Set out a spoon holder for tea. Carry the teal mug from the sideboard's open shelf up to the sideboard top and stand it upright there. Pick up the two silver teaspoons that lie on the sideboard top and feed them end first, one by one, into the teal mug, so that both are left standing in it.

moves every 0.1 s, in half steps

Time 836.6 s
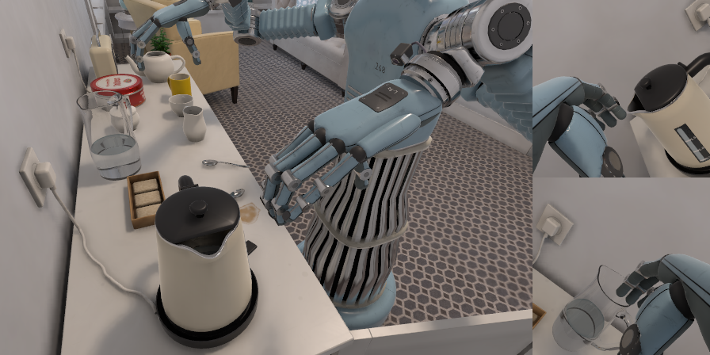C537 R448563439500600500407500462108t516523626i525655627m507655627r489656622l472656603e493558517 L523566323500600500593500537108t516477626i525345627m506345627r489344622l472344603e622560327

hold
L510508510500504500500
L524520524500512500500
L540534539500522500500
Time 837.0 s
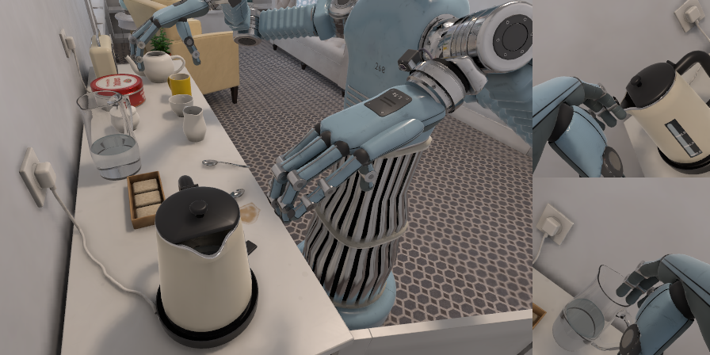C537 R448563439500600500407500462108t516523626i525655627m507655627r489656622l472656603e493558517 L527569326500600500595500531108t516477626i525345627m506345627r489344622l472344603e624563328

L552548553500530500500
L559554560500532500500
L560556562501532499500
L560556562501534499500
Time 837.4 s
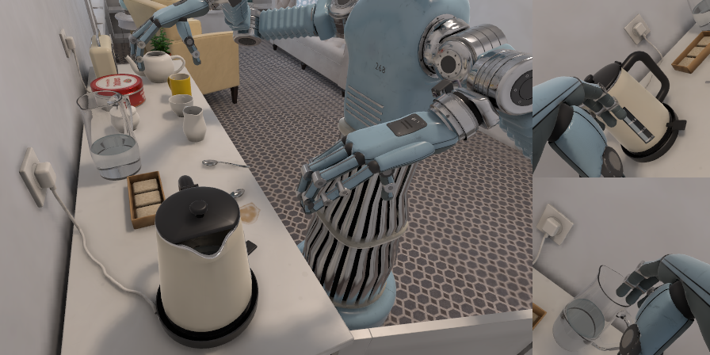C537 R448563439500600500407500462108t516523626i525655627m507655627r489656622l472656603e493558517 L538579338499600500599501511108t516477626i525345627m506345627r489344622l472344603e636577339

L560556562500534497500
L560556562500534497500
L559558560501534499500
L554566556501536499500
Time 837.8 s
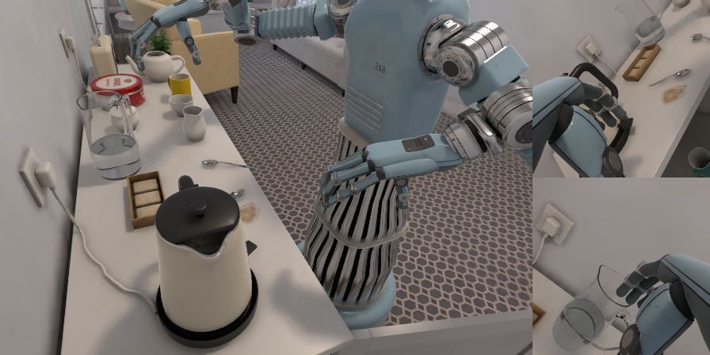C537 R448563439500600500407500462108t516523626i525655627m507655627r489656622l472656603e493558517 L553594352499600499598500482108t516477626i525345627m506345627r489344622l472344603e649587354

L547572549501536499500
L539580538501526499500e529530570
L531588531501514499500e525532577
L521594524
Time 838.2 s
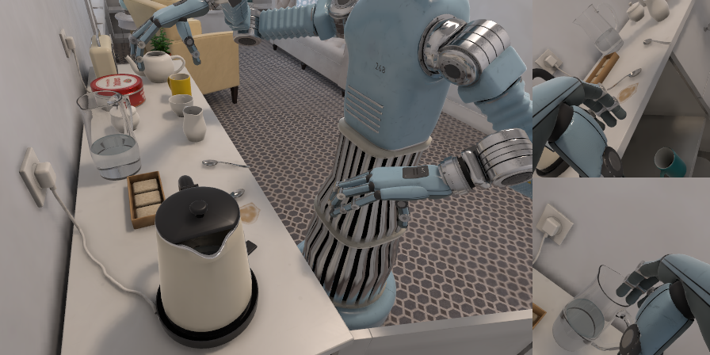C537 R448563439500600500407500462108t516523626i525655627m507655627r489656622l472656603e493558517 L560610360499600500594501466108t516477626i525345627m506345627r489344622l472344603e656594371

L514598514
L506600506
L501600501
L500600500e488524541
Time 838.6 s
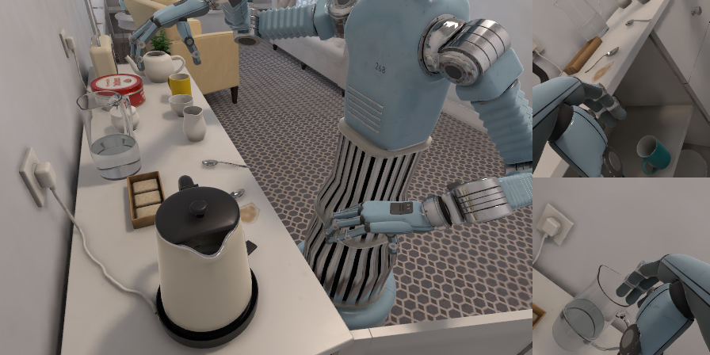C537 R448563439500600500407500462108t516523626i525655627m507655627r489656622l472656603e493558517 L562632361500600500594500466108t516477626i525345627m506345627r489344622l472344603e657599383

L500600500e485526538
L493598504e479526530
L485596507e472526526
L470592513499494501500e466530532
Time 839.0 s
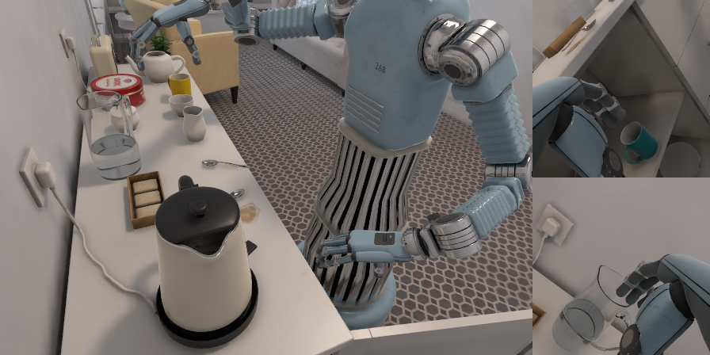C537 R448563439500600500407500462108t516523626i525655627m507655627r489656622l472656603e493558517 L560655362500600500594500466108t516477626i525345627m506345627r489344622l472344603e652605390

L456584519500484506500e459534544
L445576525501480507500
L435570529500480508500e459526536
L431566530499480507500e470518510
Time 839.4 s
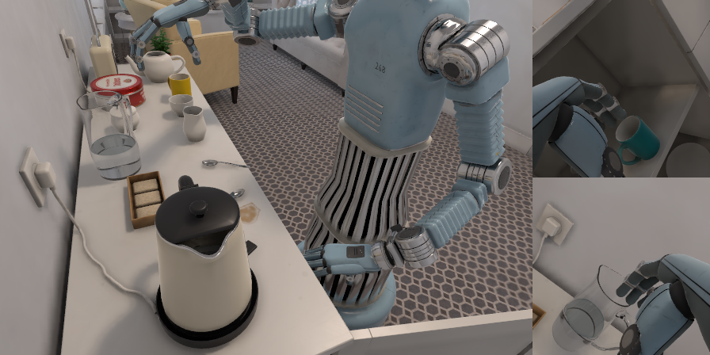C537 R448563439500600500407500462108t516523626i525655627m507655627r489656622l472656603e493558517 L546675369495600501598506480108t516477626i525345627m506345627r489344622l472344603e643612399

L428562528500480506500e473514490
L425558522500480508500e462518488
L420552514502482510500t500499500i500501500m500501500r500501500l500501500e449520486
L412540507502488510500t500498500r500502500l500501501e440520467
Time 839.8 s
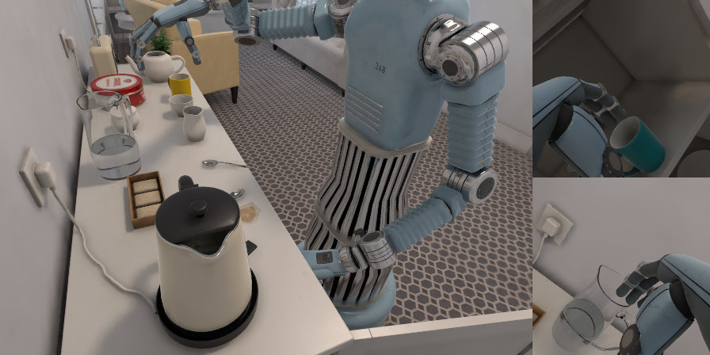C537 R448563439500600500407500462108t516523626i525655627m507655627r489656622l472656603e493558517 L529688373489599501599511493108t516476626i525345627m506345627r489345622l472345604e634616397

L407530495500494511500t500495501i500504501m500502500r500503500l500501501e433518451
L405522486499498513500t500498501i500502501e423516453
L404514478499500513500t500494502i500505502m500503501r500502500e413512463
L415508478500500511500t500499500i500501500m500501500l500501501
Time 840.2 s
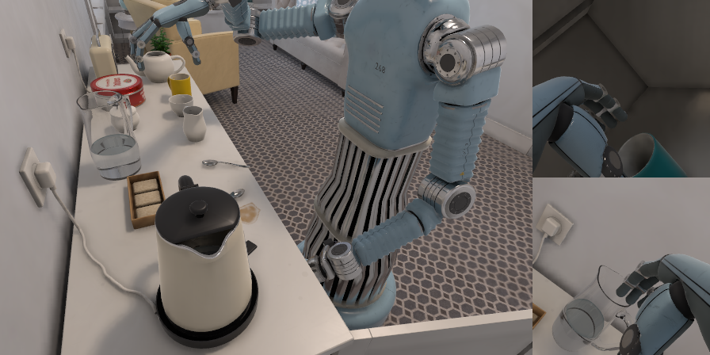C537 R448563439500600500407500462108t516523626i525655627m507655627r489656622l472656603e493558517 L507693371481598501598519494106t516472628i525349629m506348628r489348622l472346604e616620387

L432506481500498508500t500495501i500504501m500502501
L457502486500498506500t500503498i500499498m500501499
Lt500502499
Li500498499
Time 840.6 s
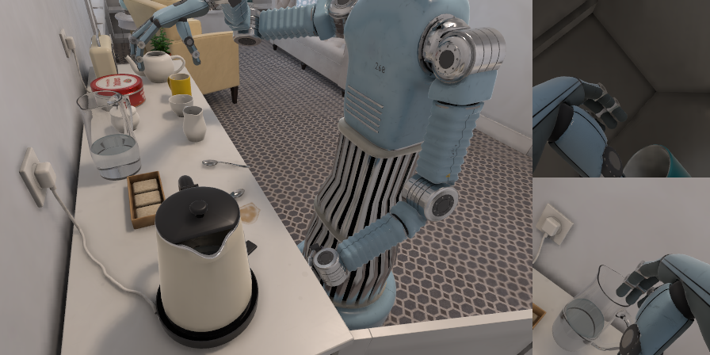C537 R448563439500600500407500462108t516523626i525655627m507655627r489656622l472656603e493558517 L500693369478597501597522495107t516472627i525349627m506349627r489348622l472346605e606620386

L501500499i500499500
hold
Li500501500m500502501r500501500l500501501
L499506499500500497500r500502500
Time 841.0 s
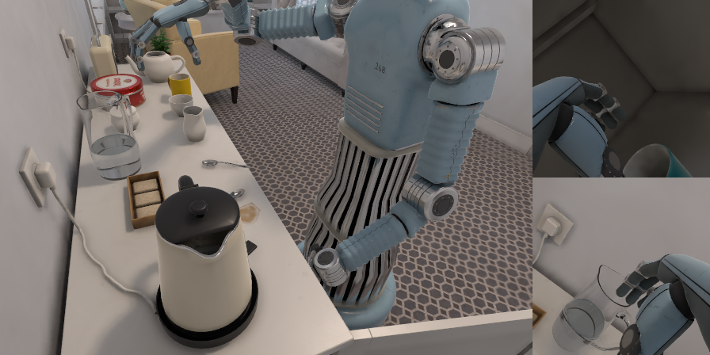C537 R448563439500600500407500462108t516523626i525655627m507655627r489656622l472656603e493558517 L500694369478597501597522495107t516473627i525349627m506350627r489348622l472347606e606620386

L493520499500500492500t500496501i500504502m500503501
L489534497500500486500t500499500i500502500m500501500
L486546497500500480500t500495501i500504501m500502500
L489550497500500480500t500501499i500499499m500499500
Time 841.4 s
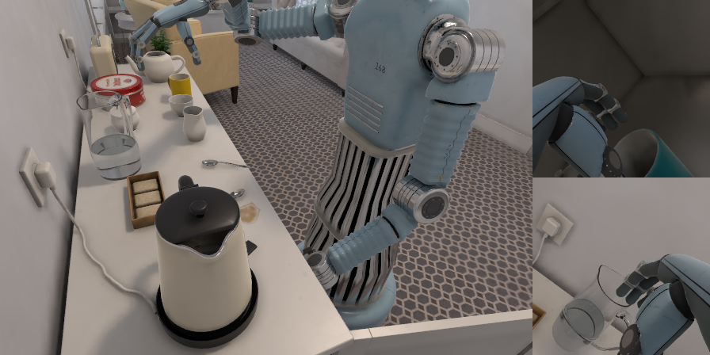C537 R448563439500600500407500462108t516523626i525655627m507655627r489656622l472656603e493558517 L498701368488599501599512495102t516470627i525352628m506352628r489350622l472348606e599620383

L493550499500500483500i500500499m500501499r500501500
L497544500500500486500t500499501i500503499m500504499r500505500l500505500
L499534501498500490500t500494500r500505500
L500522500499500493500i500505500m500505500r500505500l500504499
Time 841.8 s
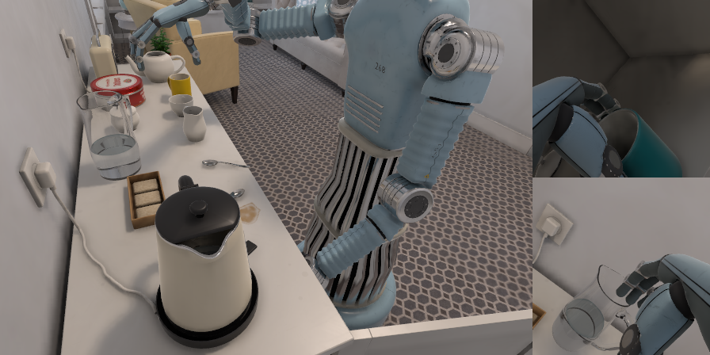C537 R448563439500600500407500462108t516523626i525655627m507655627r489656622l472656603e493558517 L497711368499600501600501495095t516467627i525356627m506356627r489354622l472353607e589618382

Li500505500m500504500r500505500l500504499
hold
Lt500497498i500503500m500503500r500504500l500503500
Lt500501500i500512500m500513501r500512500l500512500
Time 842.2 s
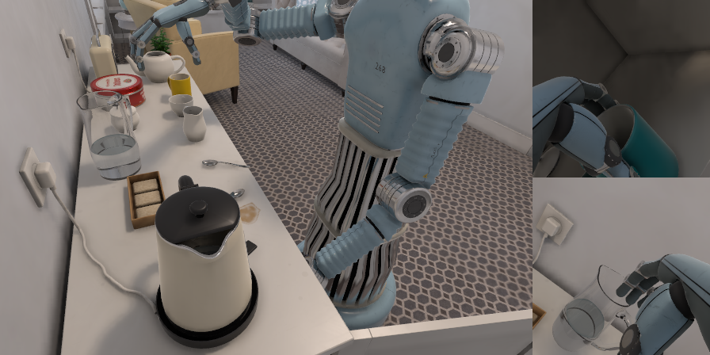C537 R448563439500600500407500462108t516523626i525655627m507655627r489656622l472656603e493558517 L498712368500600500600500495090t516466627i525360627m506359627r489359622l472357606e588618382

Li500501500m500507501r500512500
Lt500495501i500504501m500501500r500503500l500502499
Lt500485501i499505501m500499500
Lt500481501i499511501m500502500
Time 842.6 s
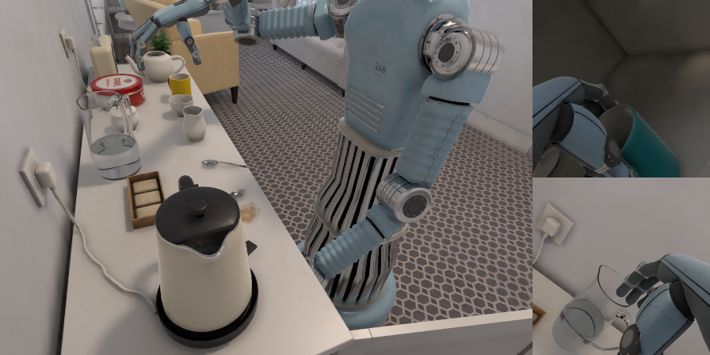C537 R448563439500600500407500462108t516523626i525655627m507655627r489656622l472656603e493558517 L497711368500600500600500495083t516461628i525362627m506361627r489366622l472363606e588618382

Lm500505500
L500496500i499514501m500508500
L500490500i499515501l500501500
L499478501
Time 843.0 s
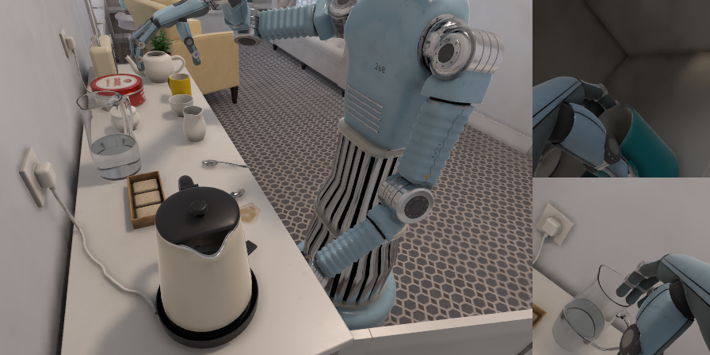C537 R448563439500600500407500462108t516523626i525655627m507655627r489656622l472656603e493558517 L497711368500600500600500495081t516458628i525361627m506360627r489366622l472363606e589618382

L500470500
L501474499
L500486500
Lt501488501i499516501m501511500r500504501l500503500
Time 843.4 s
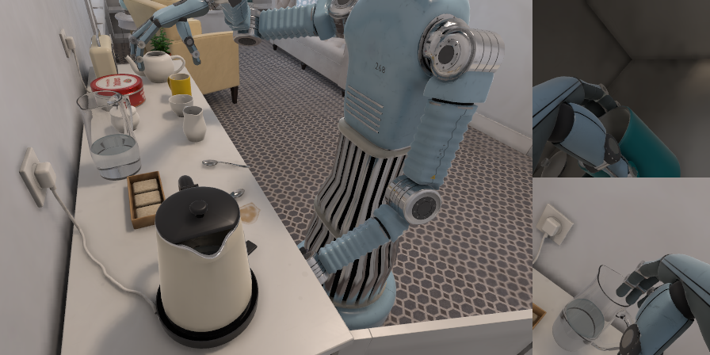C537 R448563439500600500407500462108t516523626i525655627m507655627r489656622l472656603e493558517 L497706368500600500600500495079t516458628i525363628m506361628r489365622l472364606e593619381

hold
hold
L514492505500506500500
L536484515499512501500
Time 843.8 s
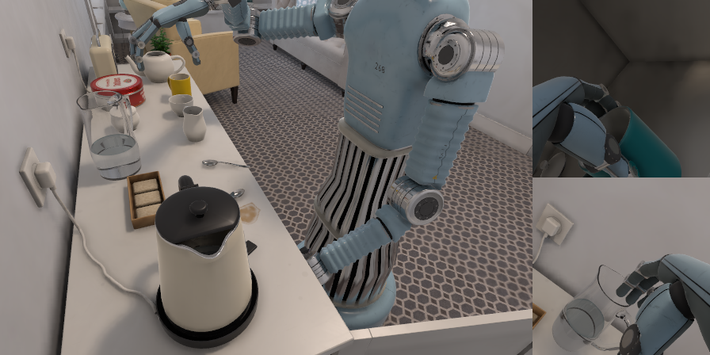C537 R448563439500600500407500462108t516523626i525655627m507655627r489656622l472656603e493558517 L499705369500600500600500492078t517457629i525363628m506362628r489367623l472367606e595619381

L561476523500520503500
L582470530501528504500
L591462536501532504500
L592458537501534504500
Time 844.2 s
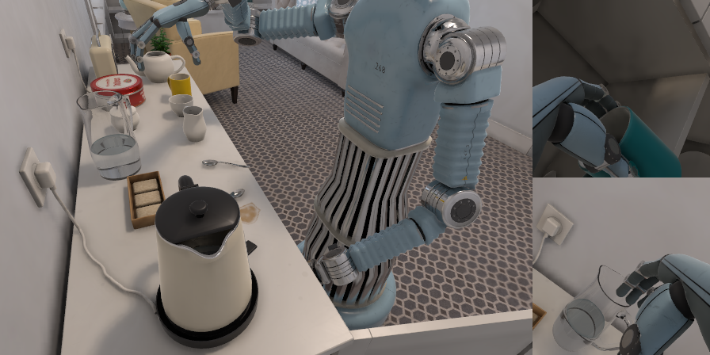C537 R448563439500600500407500462108t516523626i525655627m507655627r489656622l472656603e493558517 L517698376497600500596503471078t517457629i525363628m506362628r489367623l472367606e614617378

L587450534503536503500
L577442530503538503500
L565430525501538501500
L555420521503536500500
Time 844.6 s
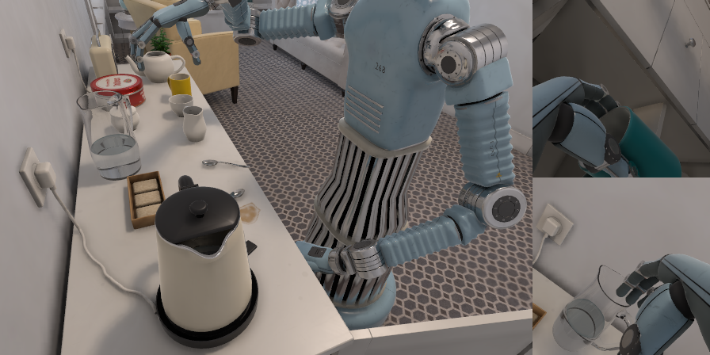C537 R448563439500600500407500462108t516523626i525655627m507655627r489656622l472656603e493558517 L533684382495600502584505446078t517457629i525364628m506362628r489367623l472367606e630611371

L541410515503536500500
L531400511501538499500
L523396508501536499500
L517394505501534499500
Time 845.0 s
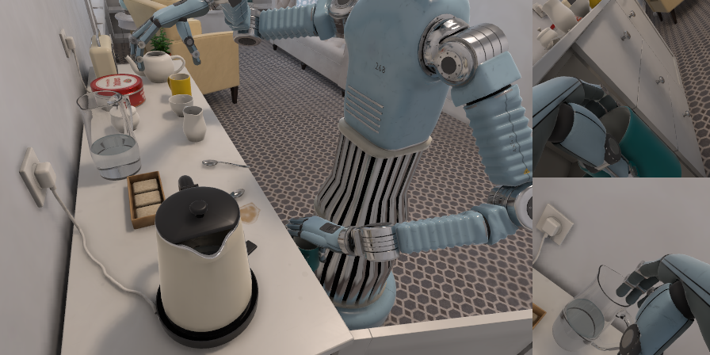C537 R448563439500600500407500462108t516523626i525655627m507655627r489656622l472656603e493558517 L540663385496600503566505425078t517457629i525364628m506362628r489367623l472367606e635601359

L513392504501524499500
L507392501
L504392501501504501500e510466470
L501392501
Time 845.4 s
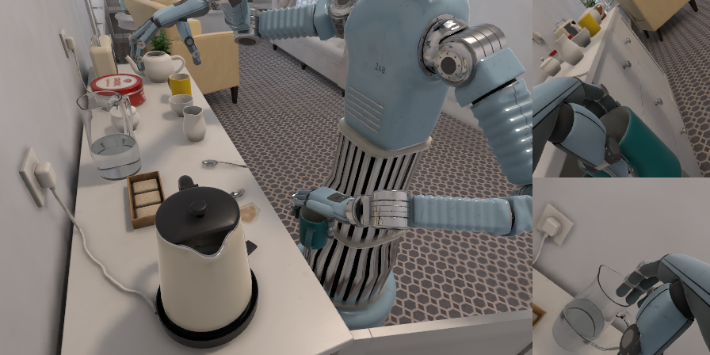C537 R448563439500600500407500462108t516523626i525655627m507655627r489656622l472656603e493558517 L542639385496600503559505420078t517457629i525364628m506362628r489367623l472367606e636592349

L500392500501500499500
L500394500
L494396503
L486396503
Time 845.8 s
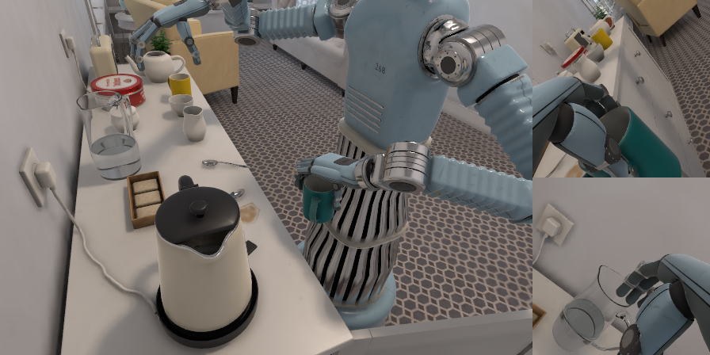C537 R448563439500600500407500462108t516523626i525655627m507655627r489656622l472656603e493558517 L541615385497600504560505420078t517457629i525364628m506362628r489367623l472367606e635583341

L463406503501496501500
L436424508501490501500
L415450512501486501500
L403478514501484501500
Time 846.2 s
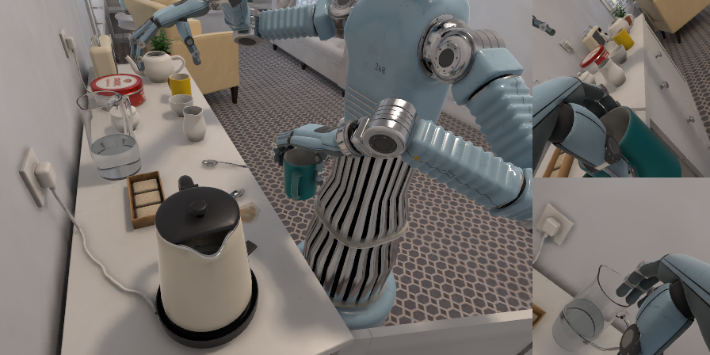C537 R448563439500600500407500462108t516523626i525655627m507655627r489656622l472656603e493558517 L526602387497600504566505425078t517457629i525364628m506362628r489367623l472367606e620579333

L397496514501484501500
L394504514501484504500e404532510
L394506514501482504500e408534519
L394508514501482504500t499489500i498516500r500503500
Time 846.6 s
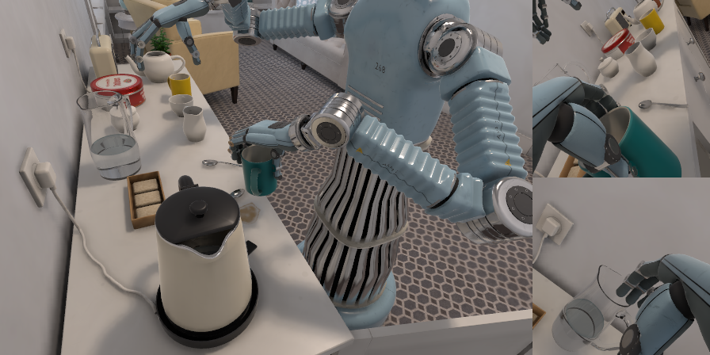C537 R448563439500600500407500462108t516523626i525655627m507655627r489656622l472656603e493558517 L503603391496600504575506434078t517457629i525364628m506362628r489367623l472367606e598584334

L394508514501484504500
L394508514500484503500
L396508515500484503500
L396508515500482506500
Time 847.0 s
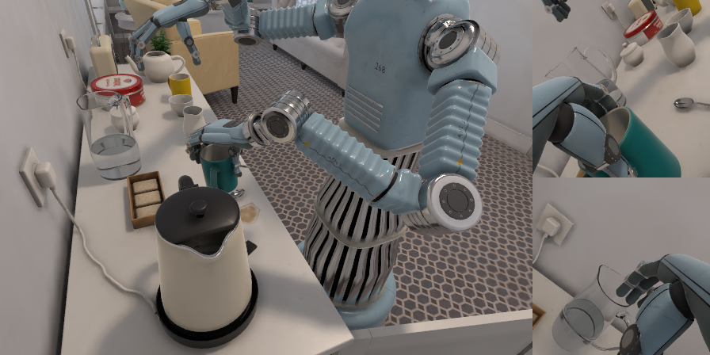C537 R448563439500600500407500462108t516523626i525655627m507655627r489656622l472656603e493558517 L480604394495600504582507444079t516459628i525364628m506362628r489368623l472367606e578587340

L407518512500484506500
L427534509500488503500
L455542506
L483540503
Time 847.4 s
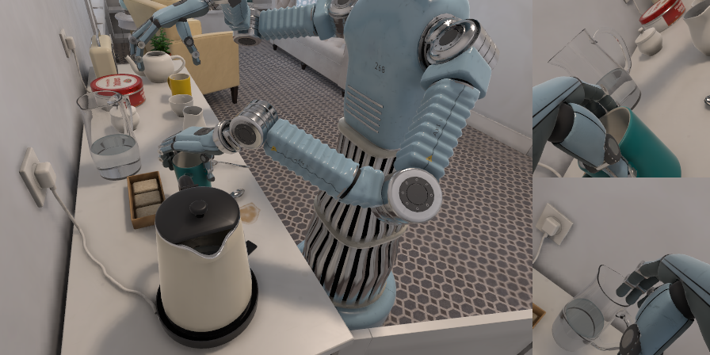C537 R448563439500600500407500462108t516523626i525655627m507655627r489656622l472656603e493558517 L466611396494600504586508450079t516459628i525364628m506362628r489367623l472367606e567589348

L499528501
L503514500
hold
L500498500499498501500
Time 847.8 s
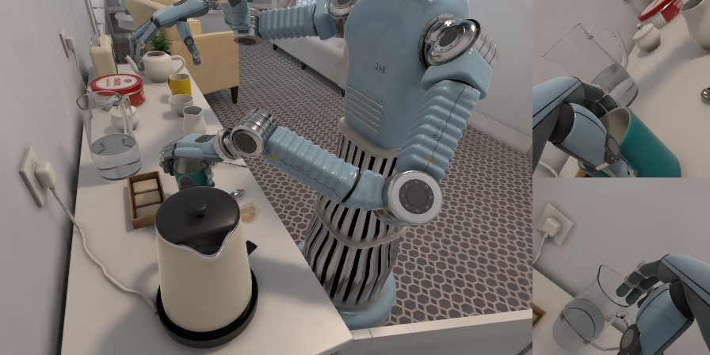C537 R448563439500600500407500462108t516523626i525655627m507655627r489656622l472656603e493558517 L466614396493600504586508450079t516459628i525364628m506362628r489368623l472367606e568591349

hold
L501498501
hold
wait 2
L500502500
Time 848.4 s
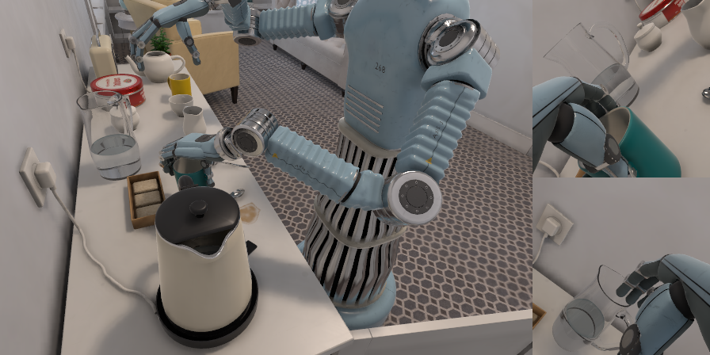C537 R448563439500600500407500462108t516523626i525655627m507655627r489656622l472656603e493558517 L466614396493600504586508450079t516459628i525364628m506362628r489368623l472367606e568591349

L500508500
L503510500
L503508500
L500508500
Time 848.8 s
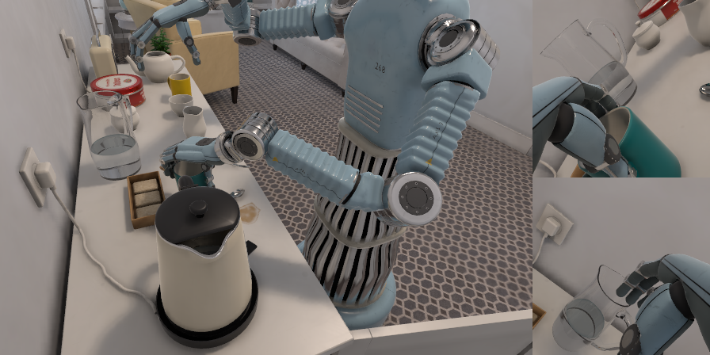C537 R448563439500600500407500462108t516523626i525655627m507655627r489656622l472656603e493558517 L466617396493600504586508450079t516459628i525364628m506362628r489368623l472367606e569592349

L500508500
L501512499
L500498500
hold
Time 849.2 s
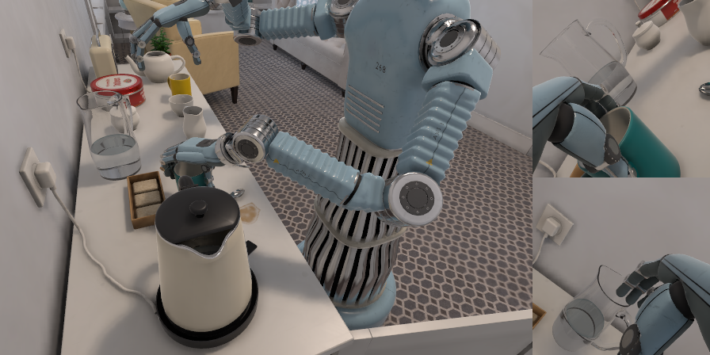C537 R448563439500600500407500462108t516523626i525655627m507655627r489656622l472656603e493558517 L466617396492600504586509450079t516459628i525364628m506362628r489368623l472367606e569592349

L500498500t501487501i498516501m500510499r501503500
hold
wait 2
L500500500t500491501i499511501m500507500r500502500
Lt500498500i500503500m500502500r500501500
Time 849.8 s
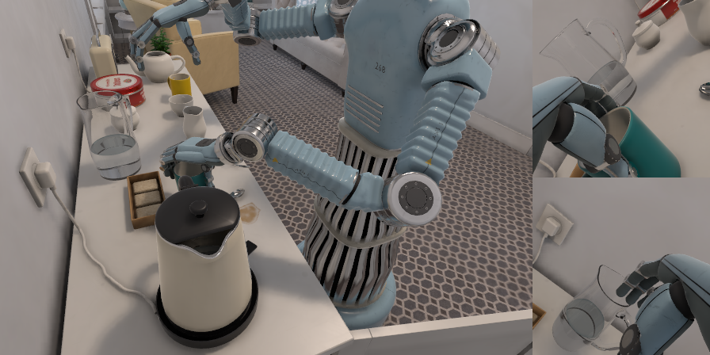C537 R448563439500600500407500462108t516523626i525655627m507655627r489656622l472656603e493558517 L466617396493600504586508450079t516458628i525364628m506362628r489368623l472367606e569592349

Lt500501500i500499500m500499500r500499500l500499500
Lt500503500i500497500m500497500r500496500l500496500
Lt500504499i500495500m500495500r500495500l500496500
Ll500496500
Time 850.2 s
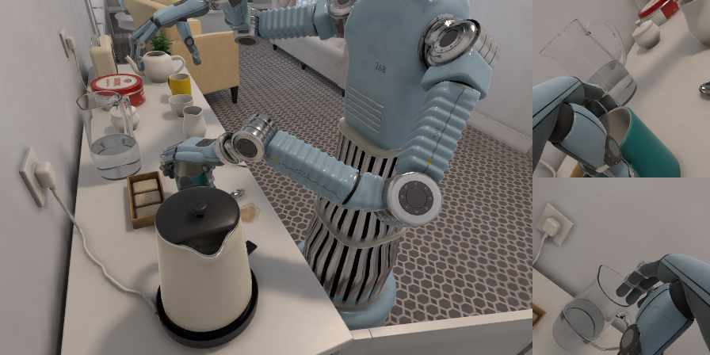C537 R448563439500600500407500462108t516523626i525655627m507655627r489656622l472656603e493558517 L466617396493600504586508450084t516461628i525361628m506360628r489365623l472364606e569592349

L501494499t500504501i500494500m500495500r500489500l500489500
L501472499t500508499r500490500l500488500
L500448500t499513496i500496500l501493501
L501430501t500506499m501499499l501500502
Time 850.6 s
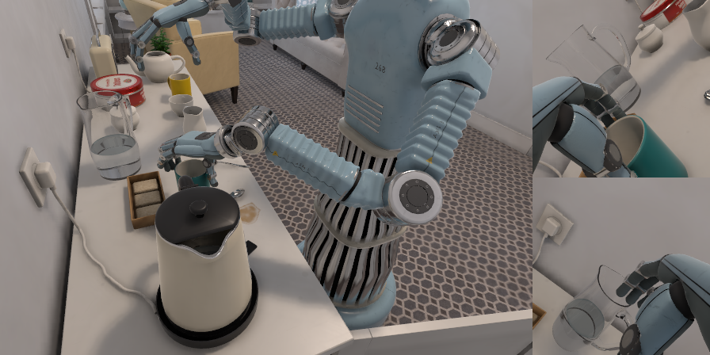C537 R448563439500600500407500462108t516523626i525655627m507655627r489656622l472656603e493558517 L466613395492600504586508450097t516468628i525355628m506354628r489354623l472351606e567590348

L501428501t500500501i500499499l500499500
L500456500t500496502
L500486500
hold
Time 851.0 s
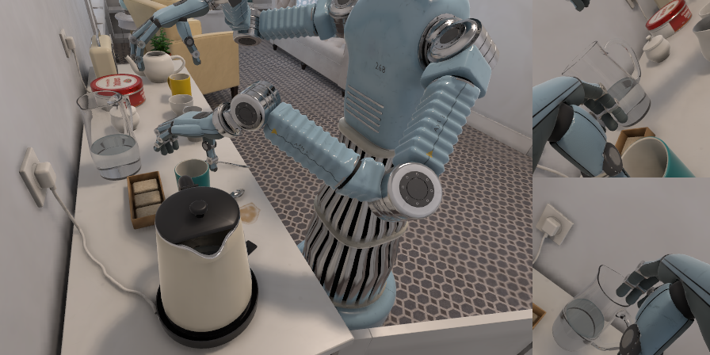C537 R448563439500600500407500462108t516523626i525655627m507655627r489656622l472656603e493558517 L466602396493600504586508450100t516470628i525353627m507354627r489353623l472350606e564586346

Lt500499500
hold
Lt500501500i500498500m500499500r500502500
Lt500504499i500496500m500497500r499527501l501513506
Lt500507498i500493500m500494500r500564486l504546509
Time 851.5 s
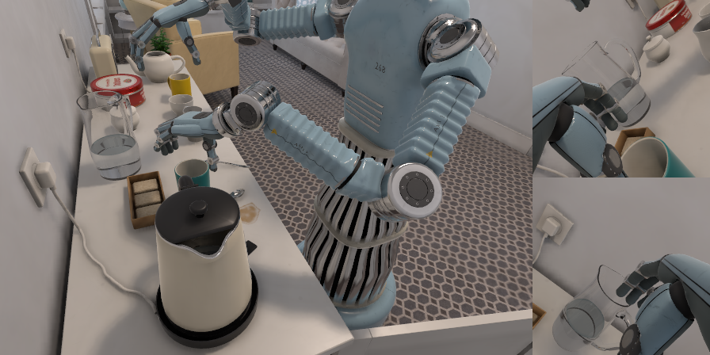C537 R448563439500600500407500462108t516523626i525655627m507655627r489656622l472656603e493558517 L466602396493600504586508450102t516470628i525351627m507353627r488361624l472353608e565586346

Lt500507498i500494500m500493500r501572464l508581484
Li500496500m500494500r501552455l506571455
Lr501521468l504538454
Lr501505488l501508475
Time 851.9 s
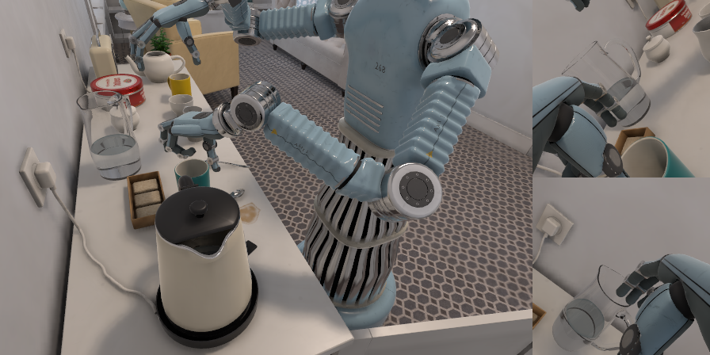C537 R448563439500600500407500462108t516523626i525655627m507655627r489656622l472656603e493558517 L466602396493600504586508450108t516478626i525345627m507345627r489435579l479439574e565586346

Lr501501497
L503500500500502500500t500497501i500505500m500505500r501501495l501500493
L521496501500506497500t500487501i500512500m500512500l501500494
L547492504497512494500t500489500i500512500m500512500
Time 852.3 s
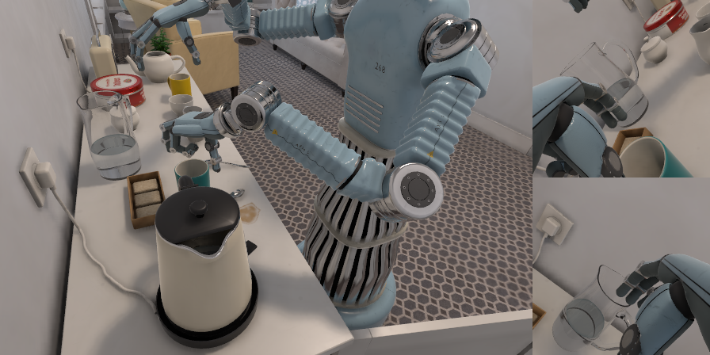C537 R448563439500600500407500462108t516523626i525655627m507655627r489656622l472656603e493558517 L466602396493600504586508449108t516475627i525348627m507348627r491437574l479439565e565585346

L572492506496520493500i500512500m500512500
L589494509494526492500t500491500i500512500m500512500r500500499
L586514509494526492500i500512500m500512500
L574542508496522493500i500512500m500512500
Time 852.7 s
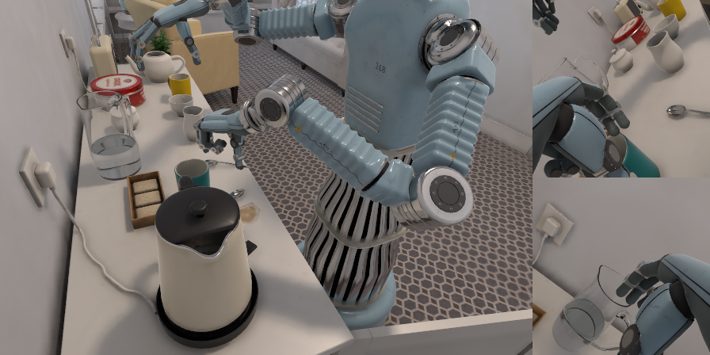C537 R448563439500600500407500462108t516523626i525655627m507655627r489656622l472656603e493558517 L485602397499600500576501435078t516462629i525367627m507367627r491437572l479439563e574584340

L548572505497514494500t501494498i500512500m500512500
L521590501t500493500i500505500m500505500
L506584500t500488500i500504500m500505500
L501564501t500488500
